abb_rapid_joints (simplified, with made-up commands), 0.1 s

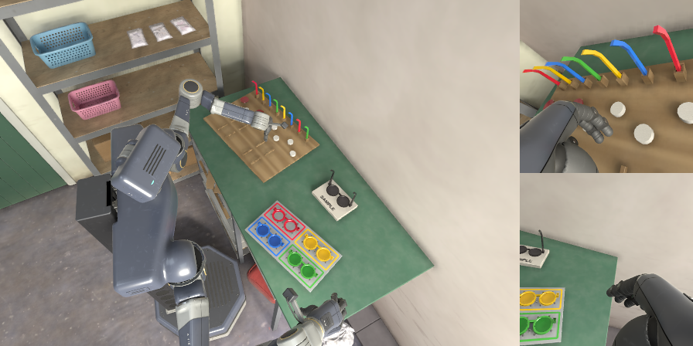R joints 89 85 -51 90 106 -89 9, 421 -395 308, 1 39 -92, 100 6 3, 96, tips 15 -12 123, 21 106 124, 4 106 125, -13 107 122, -28 104 102. L joints 63 94 -106 89 56 -77 100, 515 441 71, 0 -1 -100, -42 -91 0, 54, tips 15 -12 125, 24 -81 125, 6 -81 125, -10 -40 66, -21 -39 59. Torso joints 577. Base. Camera 214 -544 1274, 14 53 -83, 97 -26 0
T_ROB_R: MoveAbsJ [88.5,85.4,-51.0,90.2,105.8,-89.1,9.5], v10, fine, tool0;
T_ROB_R: g_MoveTo 96.0;
T_ROB_R: Set_thumb [14.9,-12.0,123.1];
T_ROB_R: Set_index [21.1,105.6,124.2];
T_ROB_R: Set_middle [3.9,106.3,125.3];
T_ROB_R: Set_ring [-12.5,106.7,121.6];
T_ROB_R: Set_little [-28.2,104.4,102.2];
T_ROB_L: MoveAbsJ [63.1,93.8,-105.9,89.2,56.3,-77.1,99.8], v10, fine, tool0;
T_ROB_L: g_MoveTo 53.8;
T_ROB_L: Set_thumb [15.2,-12.5,124.7];
T_ROB_L: Set_index [23.9,-81.4,125.2];
T_ROB_L: Set_middle [6.3,-81.2,125.4];
T_ROB_L: Set_ring [-10.0,-40.1,66.3];
T_ROB_L: Set_little [-21.0,-39.2,59.1];
Set_torso [577.1];
Set_base [0.0,0.0,0.0];

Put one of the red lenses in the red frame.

T_ROB_R: MoveAbsJ [88.5,85.5,-51.0,90.1,105.9,-89.2,9.5], v20, fine, tool0;
T_ROB_L: MoveAbsJ [64.7,93.6,-106.0,81.6,57.7,-74.8,95.6], v400, fine, tool0;
T_ROB_L: g_MoveTo 53.7;
T_ROB_L: Set_thumb [15.7,-12.1,124.7];
T_ROB_L: Set_index [23.8,-81.7,125.5];
T_ROB_L: Set_middle [6.4,-81.5,125.4];
T_ROB_L: Set_ring [-10.4,-40.0,65.9];
T_ROB_L: Set_little [-20.7,-39.1,59.0];
Set_torso [575.6];
Set_base [-0.1,-0.1,0.0];
